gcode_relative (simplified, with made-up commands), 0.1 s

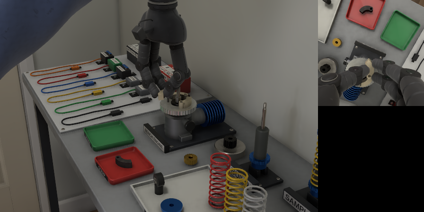R 539 283 123, 0 0 -100, -64 77 0, 3, tips 0 -14 176, 15 10 178, -15 11 178. Camera 421 -615 529, 11 89 -45, 99 -12 -1

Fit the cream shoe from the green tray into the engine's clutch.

G91 G1 X0.1 Y0.2 Z-2.6 A0.0 B0.0 C0.0 S0.0
